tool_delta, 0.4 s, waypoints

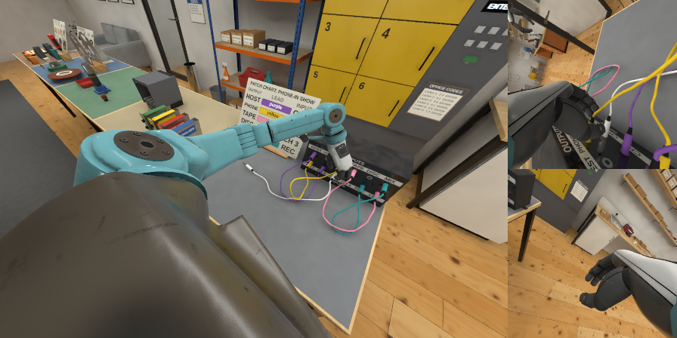R 548 325 -183, 0 100 0, 81 0 58, 24, tips 15 27 124, 23 66 125, 7 67 125. L 297 470 409, 21 94 27, -44 -16 88, 26, tips 15 -27 124, 24 -68 125, 6 -67 125. Base. Head 55 48. Camera 1449, 0 75 67, 100 0 0

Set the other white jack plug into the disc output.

R500500500500500500501t500500500i500500500m500500500 L502499489499501500499t500500500i500501500m500500500 B500500500 E499500
